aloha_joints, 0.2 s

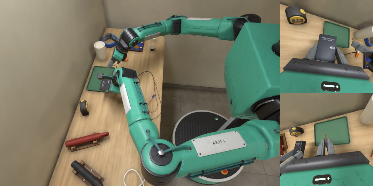R joints 63 34 -58 95 50 -72 -129, 741 -145 915, 58 24 -78, 8 -97 -24, 8. L joints 94 23 -101 93 64 -52 -98, 710 -12 913, 53 -31 -79, -10 -95 31, 60. Torso joints 562. Camera 488 490 1625, 7 -55 -83, -99 -12 -1
[1.638, 0.397, -1.771, 1.614, 1.110, -0.909, -1.718, 0.54, 1.108, 0.600, -1.014, 1.659, 0.880, -1.263, -2.246, 0.08, 0.562]

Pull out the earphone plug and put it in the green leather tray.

[1.650, 0.354, -1.811, 1.583, 1.054, -0.918, -1.788, 0.45, 1.113, 0.597, -1.068, 1.583, 0.802, -1.182, -2.376, 0.00, 0.562]
